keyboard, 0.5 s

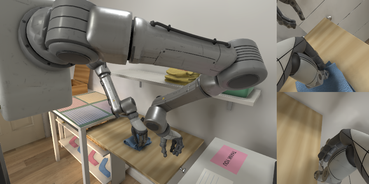R 156 482 633, 0 100 0, 86 0 52, 30, tips 15 27 135, 25 74 135, 6 74 135, -12 74 132. L 12 546 788, 1 100 5, -66 -3 75, 0, tips 18 -46 132, 19 -62 135, 6 -61 135, -12 -57 132. Base. Camera 1299, 1 29 96, 100 -2 0

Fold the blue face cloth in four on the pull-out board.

L> r5 s1 thumb 1 -2 -1 index -1 1 -1 middle -1 1 -1 ring 0 1 -1
